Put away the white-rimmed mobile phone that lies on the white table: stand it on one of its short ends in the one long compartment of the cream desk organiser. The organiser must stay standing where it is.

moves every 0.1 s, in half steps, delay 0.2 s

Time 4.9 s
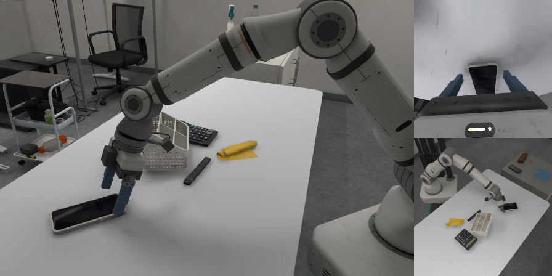C528 R448623399467593482547500412094e549525400

hold
R500502500
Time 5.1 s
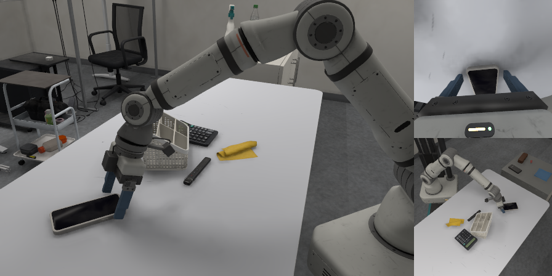C528 R448625399467593482547500412094e549526400

R500500500500500500460
R500500500500500500460
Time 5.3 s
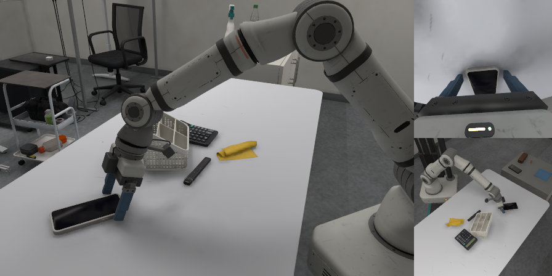C528 R448626399467593482547500412094e549526400

R500498500500500500460
R500498500500500500460
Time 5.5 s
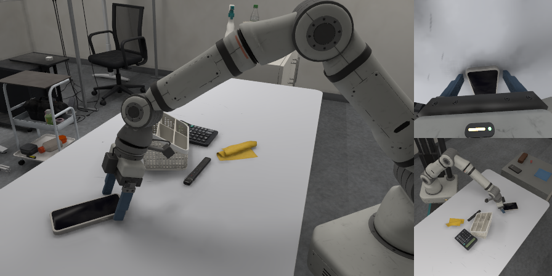C528 R448626399467593482547500412083e549526400

R500500500500500500460
R502500501500500500490
